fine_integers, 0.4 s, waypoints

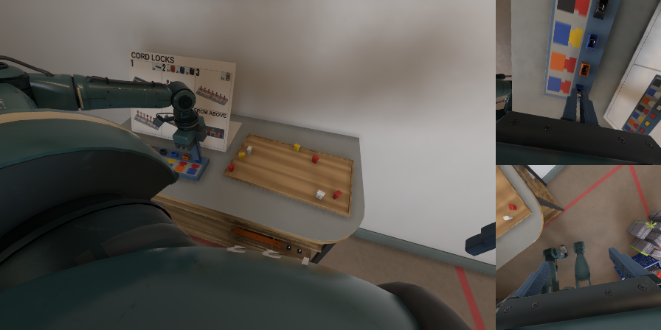R 343 -176 1032, 0 0 -100, 0 -100 0, 110. L 337 476 821, 0 -1 -100, 91 41 0, 8. Base. Head 40 48. Camera 90 50 1281, 52 43 -74, 64 -77 0
34324,-17645,103182,-31415,1,-2,11000,33655,47554,82064,17078,26331,-117,756,0,0,0,6904,8374

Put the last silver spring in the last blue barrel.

34326,-17643,103183,-31415,1,-1,11000,33591,47631,81864,17075,26331,-117,2356,0,0,0,6903,8374
